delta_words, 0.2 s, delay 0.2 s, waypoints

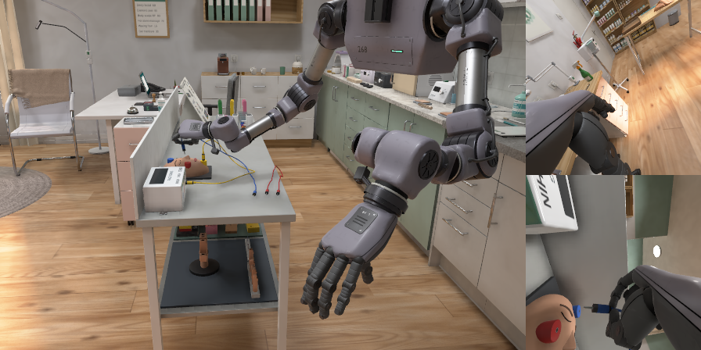R -309 417 1577, -46 57 68, -88 -40 -26, 0, tips 14 37 108, 21 52 109, 5 45 63, -12 43 56, -28 40 51. L 122 375 555, 0 100 0, 84 0 55, 96, tips 15 12 123, 26 -105 124, 5 -106 125, -16 -106 122, -40 -102 103. Base. Camera 559, 0 33 94, 100 -1 0

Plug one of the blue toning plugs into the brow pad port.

R left 55 down 8 away 36 tipaway 18 ccw 3 tipleft 9t503508496i500492495m500500500r500499501l500499501 L right 0 B500500500
